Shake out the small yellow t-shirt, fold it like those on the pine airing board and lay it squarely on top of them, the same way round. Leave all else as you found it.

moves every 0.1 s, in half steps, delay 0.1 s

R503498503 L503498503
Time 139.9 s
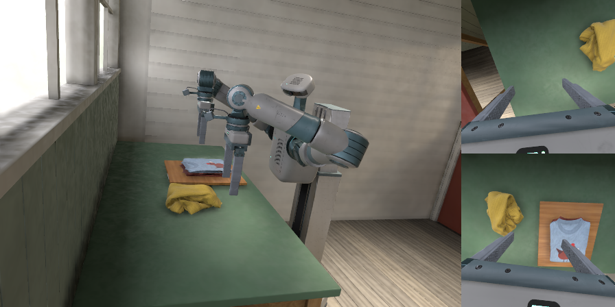C516 R478589599500600500483500599128e479534683 L512591476500600500483500599128e593550472

B499503501
B497510502
R503498500 L503498500 B494520504
B491531506
B488540508
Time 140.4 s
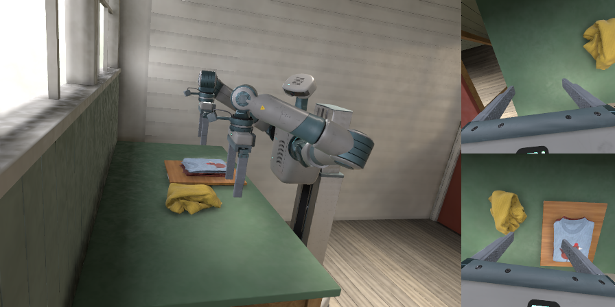C516 R483589588501600500481501598128e482534674 L519591466500600500481500598128e599550465

B485547509
B484553510
L502496504 B482558511
B481561512
B481562513
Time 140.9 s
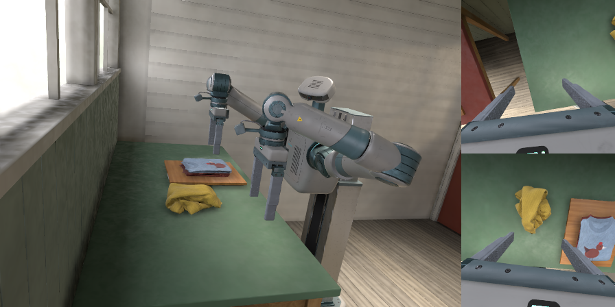C516 R498589558501600500478500598128e495534642 L539591438500600500478500598128e620550438

R502498504 B481562513
B482560512
B483556511
B485550511
B487543509
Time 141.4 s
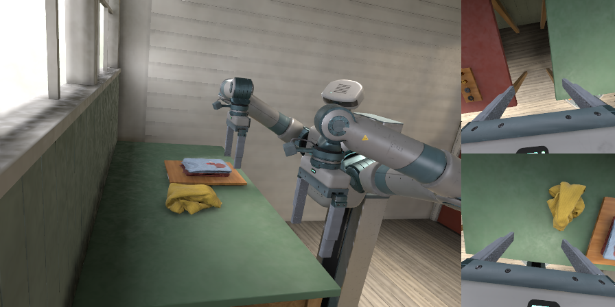C516 R517589524500600500473500596128e510534609 L563591405500600500473500596128e644550409

B489535507
B492527505
B495517504
hold
hold
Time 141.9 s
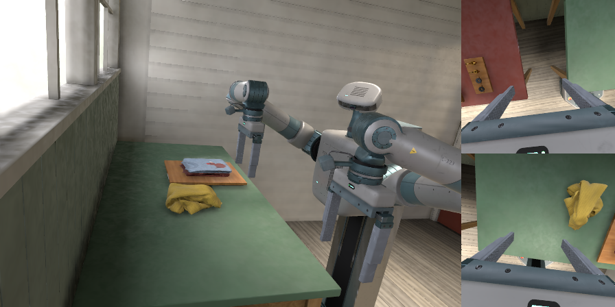C516 R525589511500600500472500596128e516534596 L573592393500600500472500596128e653549399

hold
hold
hold
hold
hold
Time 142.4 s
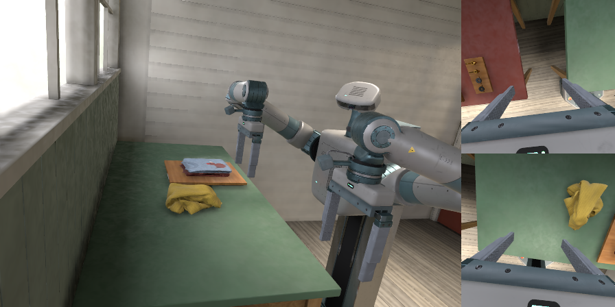C516 R525589511501600500472500596128e516534595 L573591393500600500472500596128e654550399

hold
hold
hold
hold
hold
R501492504 L503492503
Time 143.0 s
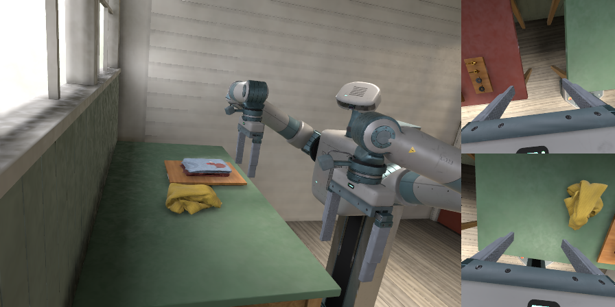C516 R525589511501600500472500596128e516534595 L573591394500600500472500596128e653550399

R501482504e500486497 L501482504e497482500
R501468504e499472496 L501468504e497468500
R501456501e499458496 L500454503e497454500
R501446501e500452494 L503444503e494448500
R501436501e503446494 L501434501e494442503
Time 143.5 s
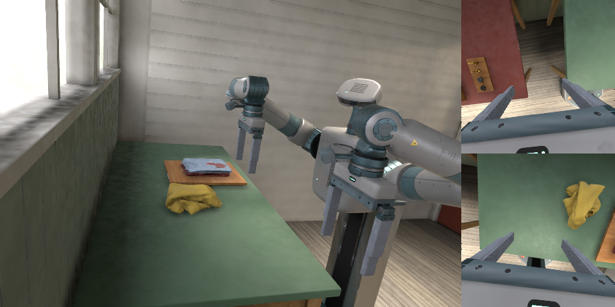C516 R525583512501600500472500596128e517527595 L573586394500600500472500596128e653543399

R503438503e501448496 L503438503e494444503
R501442504e501450496 L503442503e496446501
R501448504e499452496 L503446503e496448501
R500446503e499452496 L500446503e494446500
R501446501e499450496 L500444503e494446500
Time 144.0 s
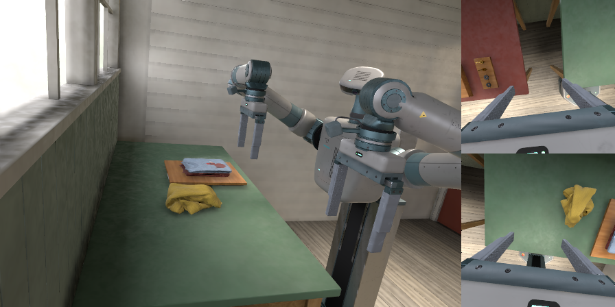C516 R525570512501600500472500596128e517516595 L573572394500600500472500596128e653531399

R503444503e500448494 L500444503e496444501
R503448503e499450496 L503446503e497448500
R503448503e499450496 L503448503e497446500
R501444504e499448496 L503444503e497444500
R500444503e499448496 L503444503e497444500
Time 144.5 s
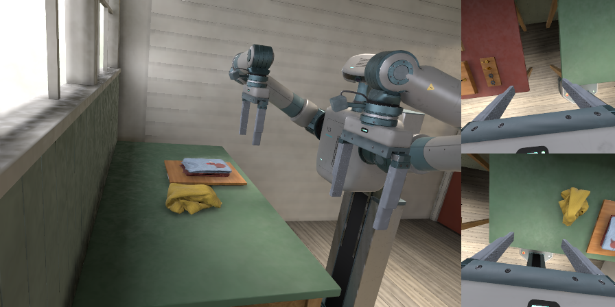C516 R525559511501600500472500596128e517504595 L573562394500600500472500596128e653520399

R501444504e499448496 L501442504e496444501
R503444503e500450494 L501444504e496444501
R503446503e500450494 L501446504e496446501
R501448501e500450494 L501446501e497448500
R501448501e499450496 L503446503e496448499
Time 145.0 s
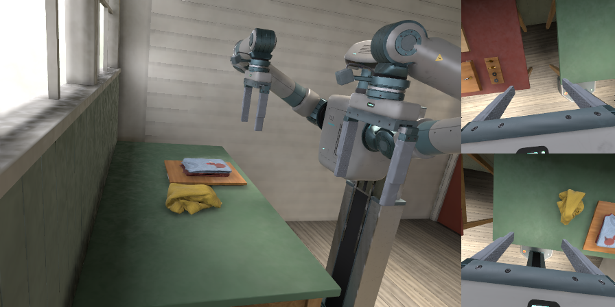C516 R525547512501600500472500596128e517492595 L573550394500600500472500596128e653508399

R501452504e497452497 L503450503e497448500
R501460504e497458497 L501460504e499454499
R501474504e497472497 L501472504e497468500
hold
hold
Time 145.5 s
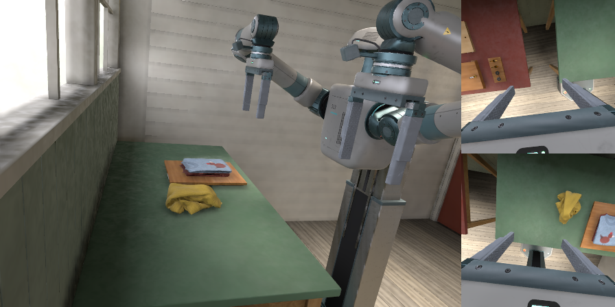C516 R525539512500600500472500596128e516484596 L573541394500600500472500596128e653500399

L501496501
hold
hold
hold
E496500
E476500
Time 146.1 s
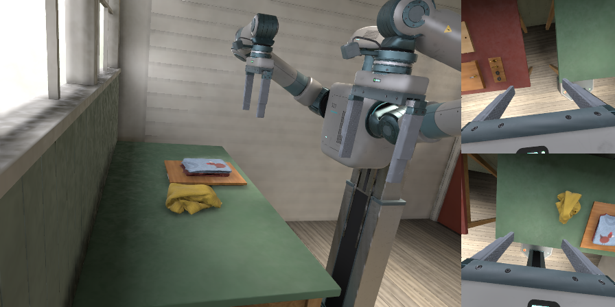C516 R525539511501600500472500596128e516484596 L573541394500600500472500596128e653500399

E446500
E417500
E403500
E411500
E438500
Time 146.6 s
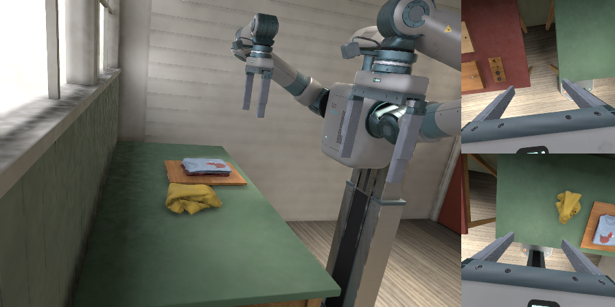C516 R525539511501600500472500596128e516484596 L573541394500600500472500596128e653500399

hold
hold
hold
hold
hold
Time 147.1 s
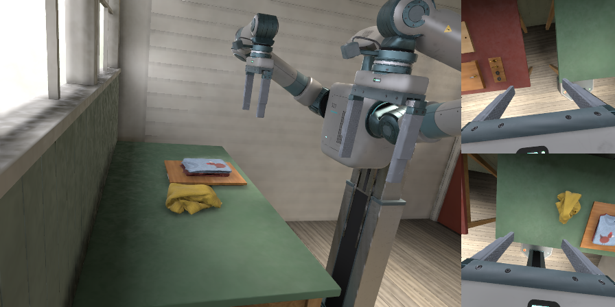C516 R525539511501600500472500596128e516484596 L573541394500600500472500596128e653500399

hold
R499510510
R497526518500500500496
R491546531
R488562540500500500496
R486576548
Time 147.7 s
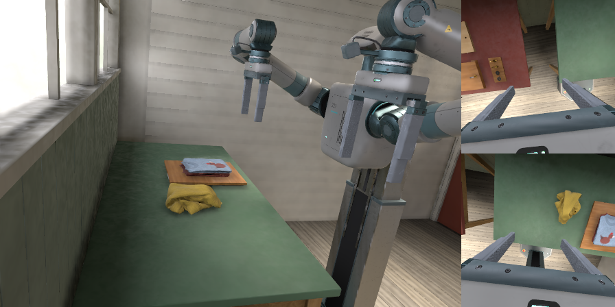C516 R523548516500600500472500596120e514488600 L573541394500600500472500596128e653500399

R485586552500500500496
R483592553
R482594555500500500496e477554550
R482594555
R484592556500500500496
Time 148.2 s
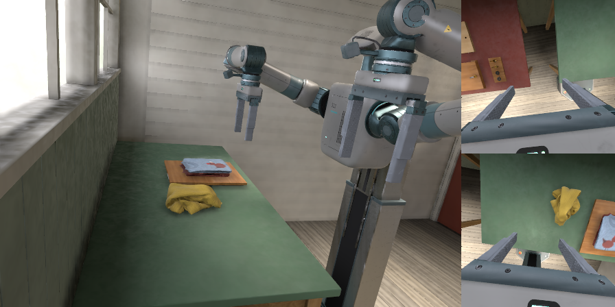C516 R519568527500600500472500596108e508499611 L573541394500600500472500596128e654500399

R484592556
R484592556500500500497
R482594555
R482594555500500500496e491558547
R482594555e494556544
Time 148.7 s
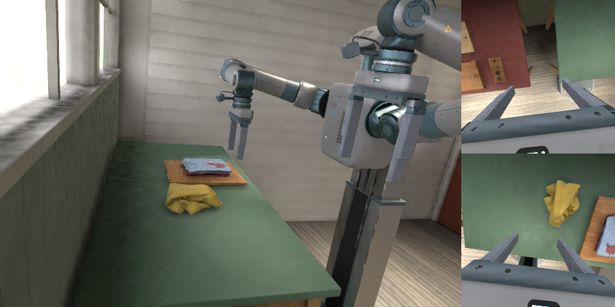C516 R515587538500600500472500596101e505513622 L573541394500600500472500596128e654500399

R483592553500500500496e495554544
R484594556e498554549
R484592556499500502496e501556548
R482594555e503556549
R483590553
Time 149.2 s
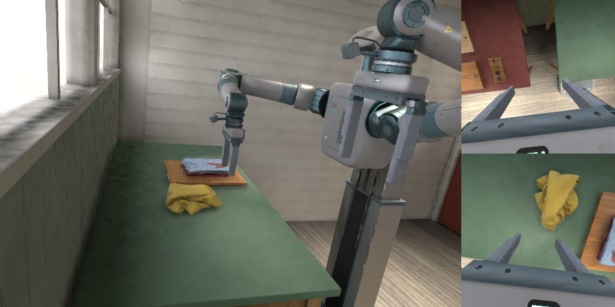C516 R511608549500600500472500596093e505524633 L573541394500600500472500596128e654500399

R484584549
R488572542500500500497
R491554533
R493538525
R496520513
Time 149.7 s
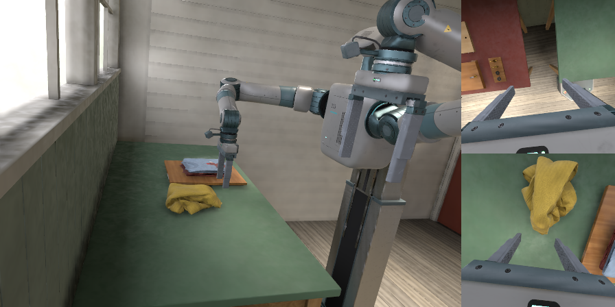C516 R508623557500600500472500596090e506533640 L573541394500600500472500596128e653500399

R500508508
hold
hold
R501498502
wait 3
R501496502
hold
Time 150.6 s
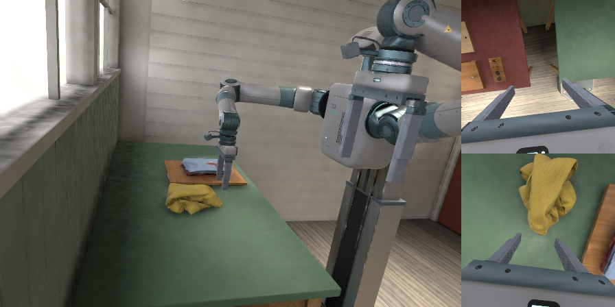C516 R507624558500600500472500596090e506534640 L573541394500600500472500596128e653500399

hold
hold
R501508502
R501520504
R499538504
R496550505500500500497
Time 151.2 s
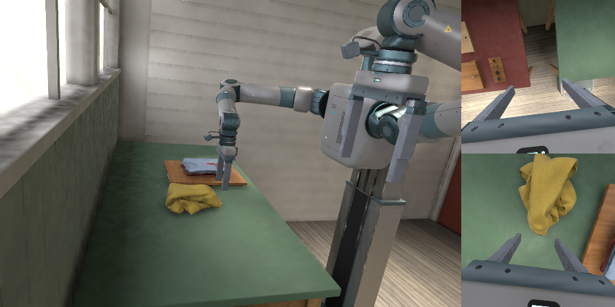C516 R507626558500600500472500596090e506536640 L573541394500600500472500596128e653500399

R494562505
R494566505
R497564503
R497556503
R499542504
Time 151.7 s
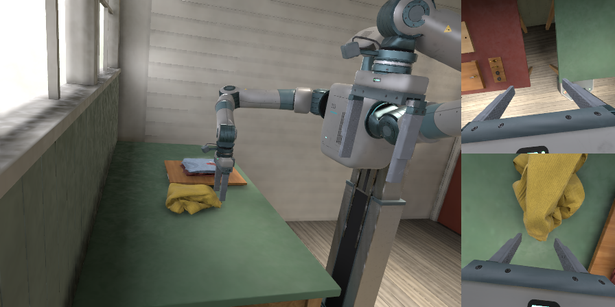C516 R506639559500600500472500596087e507545639 L573541394500600500472500596128e653500399

R499530504
hold
hold
hold
hold
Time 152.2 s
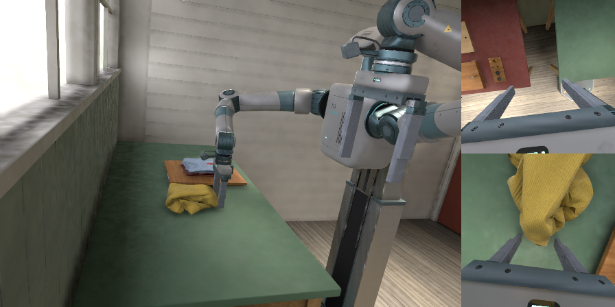C516 R506645559500600500472500596087e507547639 L573541394500600500472500596128e653500399

R499500502
R499504502e499498496
R501508502
R502510501
R501510502
R501510502
R501510502
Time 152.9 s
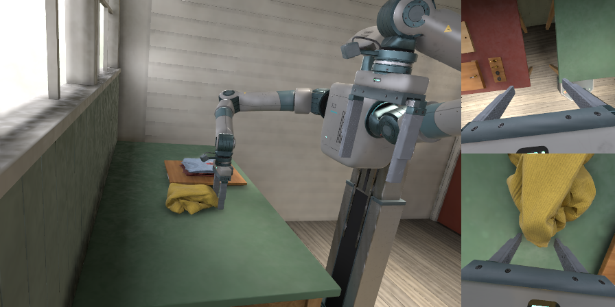C516 R506647559500600500472500596087e507548638 L573541394500600500472500596128e654500399

R501510502
R501510502
R501510502
R501498502
hold
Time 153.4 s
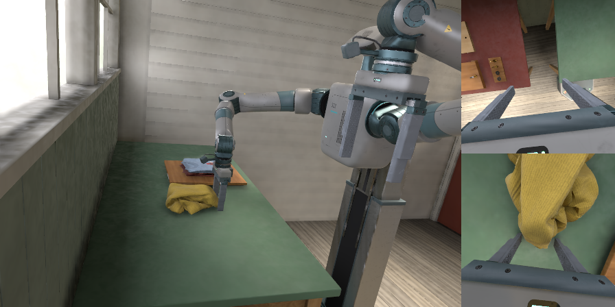C516 R506648559500600500472500596087e507549638 L573541394500600500472500596128e654500399

hold
hold
hold
hold
hold
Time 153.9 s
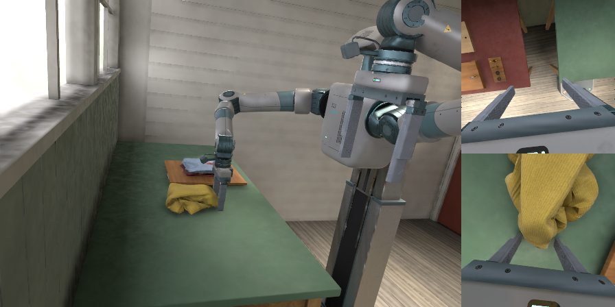C516 R506648559500600500472500596087e507548638 L573541394500600500472500596128e654500399

R501500502
R501502502500500500488
hold
R501502502
hold
R501502502500500500487
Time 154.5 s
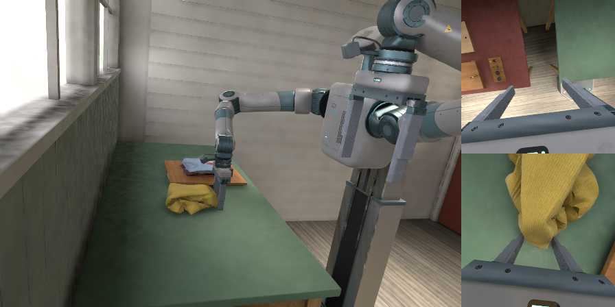C516 R506648559500600500472500596075e507549638 L573541394500600500472500596128e654500399

hold
hold
hold
R501502502500500500490
R501504502500500500490
R501504502500500500497
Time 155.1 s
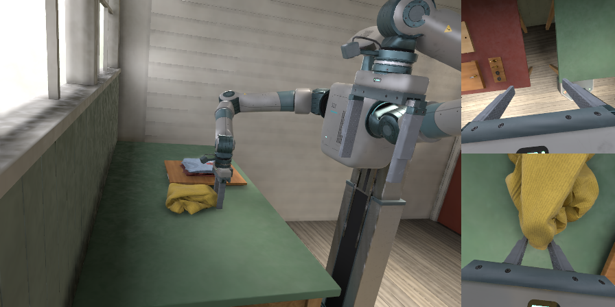C516 R506648559500600500472500596052e507549638 L573541394500600500472500596128e653500399

R501502502
hold
hold
R501502502500500500490
hold
R501504502500500500497
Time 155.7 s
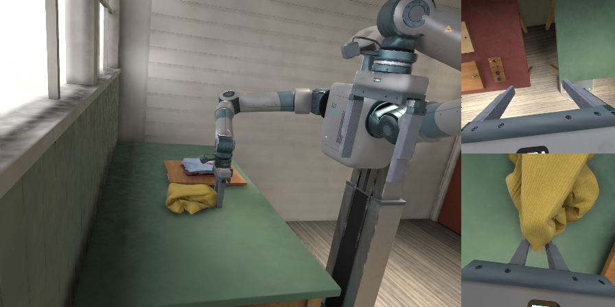C516 R506648559500600500472500596039e507549638 L573541394500600500472500596128e653500399

hold
R501502502
hold
R501502502500500500490
hold
R501502502500500500497
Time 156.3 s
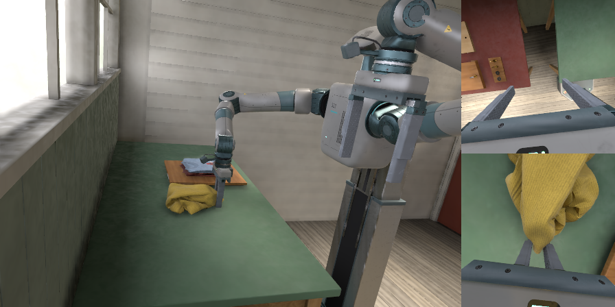C516 R506648559500600500472500596026e507549638 L573541394500600500472500596128e653500399

hold
hold
hold
R501502502500500500490
hold
hold
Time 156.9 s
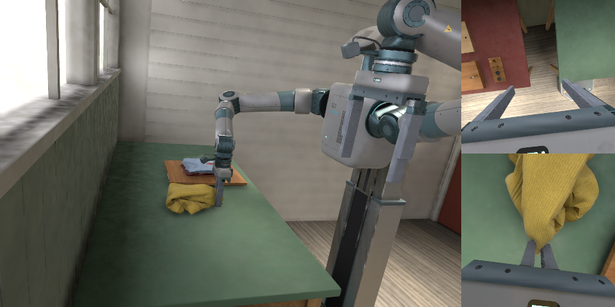C516 R506648559500600500472500596013e507549638 L573541394500600500472500596128e653500399

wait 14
R501500502
hold
R501502502
R501502502500500500494
R501502502500500500494
R501502502500500500494
hold
hold
hold
hold
hold
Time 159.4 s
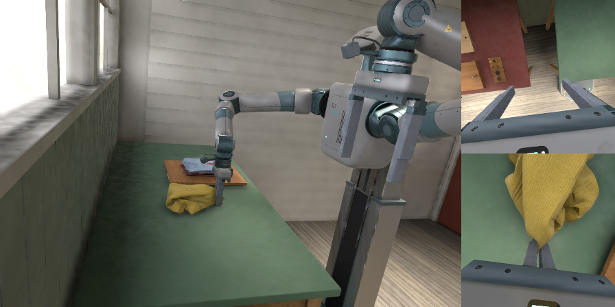C516 R506648559500600500472500596006e507549638 L573541394500600500472500596128e653500399

R500488500
R499472498
R495446494
R494426492
R491408487
R490400485
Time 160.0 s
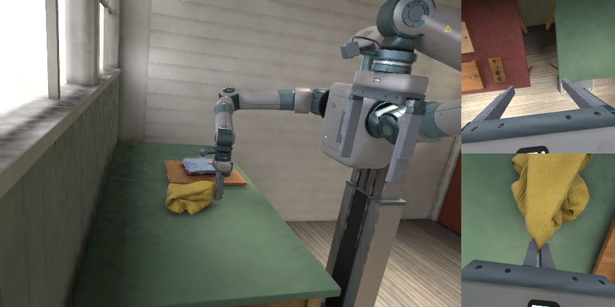C516 R504637557500600500472500596006e506542638 L573541394500600500472500596128e654500399

R487396482499500502500
R486396483501502502490
R483396480497502510500e497436489
R479396477496500515500e498432491
R476394476494500521500
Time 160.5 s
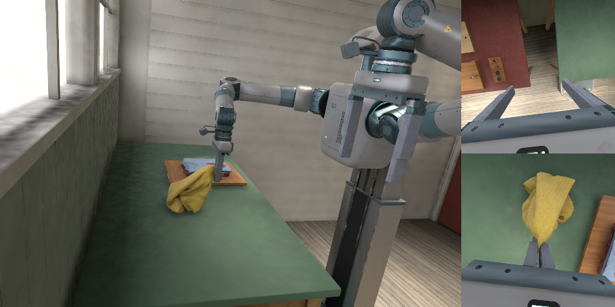C516 R500612552494600498473500596005e505529637 L573541394500600500472500596128e654500399

R472394475493500523500
R468396472493500523500
R467398472493500523500
R465396471493500523500
R467396470493500525500
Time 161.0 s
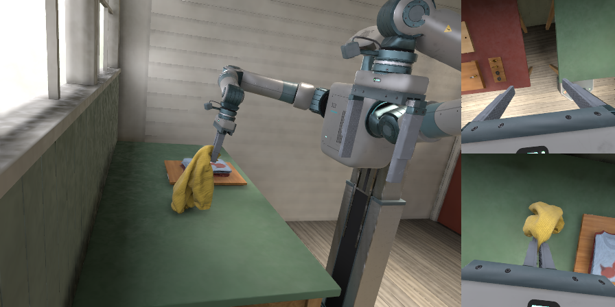C516 R494592546479597494473500596005e506516635 L573541394500600500472500596128e654500399

R469396470493498525500
R471396471493498525500e510440480
R473394471493500525500e511440482
R474394474493500525500e513440483
R480394475493500523500
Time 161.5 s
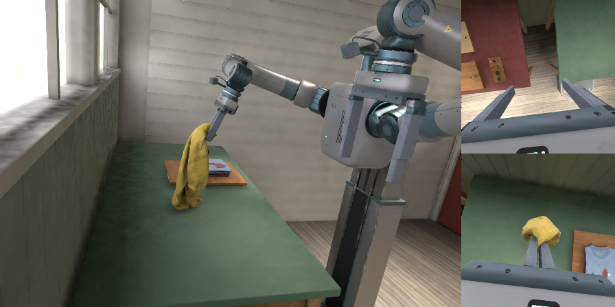C516 R487570539461592489473500596005e508503632 L573541394500600500472500596128e654500399

R484392477493500525500
R488390478492500527500
R492390479491500531500
R493390479491500533500
R493388479491500533500
